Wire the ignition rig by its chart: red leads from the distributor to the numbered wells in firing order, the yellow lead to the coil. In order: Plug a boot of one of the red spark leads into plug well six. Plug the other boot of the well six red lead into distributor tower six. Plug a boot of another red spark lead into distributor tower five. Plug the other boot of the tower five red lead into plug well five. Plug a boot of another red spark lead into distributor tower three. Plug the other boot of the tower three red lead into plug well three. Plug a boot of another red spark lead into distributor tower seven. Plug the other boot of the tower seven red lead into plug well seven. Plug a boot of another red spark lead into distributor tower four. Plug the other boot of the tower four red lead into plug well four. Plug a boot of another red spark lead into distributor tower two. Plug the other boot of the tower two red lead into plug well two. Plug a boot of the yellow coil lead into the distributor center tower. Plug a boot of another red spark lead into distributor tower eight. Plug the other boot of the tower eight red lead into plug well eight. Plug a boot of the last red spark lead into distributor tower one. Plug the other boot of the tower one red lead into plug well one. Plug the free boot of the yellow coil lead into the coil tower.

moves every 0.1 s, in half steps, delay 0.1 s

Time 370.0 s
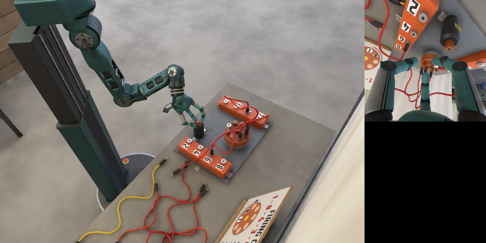C550 R498747456548584477550495587037t500473652i523513653m477513652e418721479

R443510467474476552500
R443512457478482553500
R444520441487498548500
R447530425492514543500
R453544412498528532500
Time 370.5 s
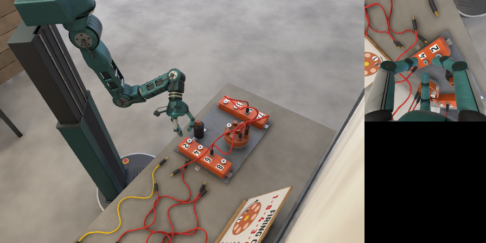C550 R482751444511593466532529590037t500473652i523513653m477513652e417721478

R462552411503536525500
R476554424505540519500
R491550441501538516500
R506548458500528510500
R513546472499518506500
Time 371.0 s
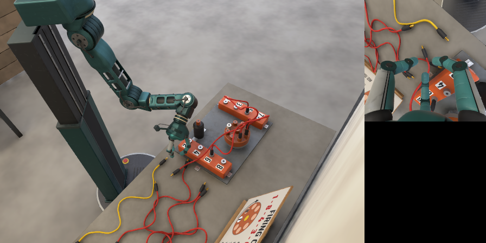C550 R474764425481593469552536577037t500473652i523513653m477513652e428719472

R513532486499508504500
R507516493500504502500
R502506498
hold
hold
